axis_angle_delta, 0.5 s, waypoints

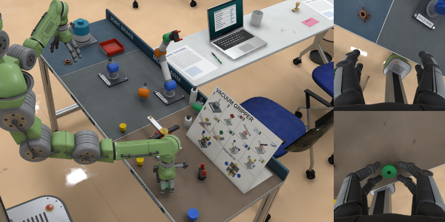R 557 -360 26, 0 0 -100, -31 -95 0, 37, tips 18 -27 147, 18 26 146, -18 27 146, -18 -26 146. L 440 475 186, 3 0 -100, 53 -85 1, 126, tips 18 74 147, 18 -74 147, -18 -74 147, -18 74 147. Base. Camera -2 -1156 1400, 40 60 -70, 87 -50 7

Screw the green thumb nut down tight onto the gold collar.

right position: 0.0 0.0 0.0; rotation: -0.34 -0.93 0.14 0.1; gripper: 1.6; thumb: 0.0 1.1 0.0; index: 0.0 -1.2 0.0; middle: 0.0 -1.1 0.0; ring: 0.0 1.1 0.0
left position: 0.0 0.0 0.0
base: 0.0 0.0 0.0
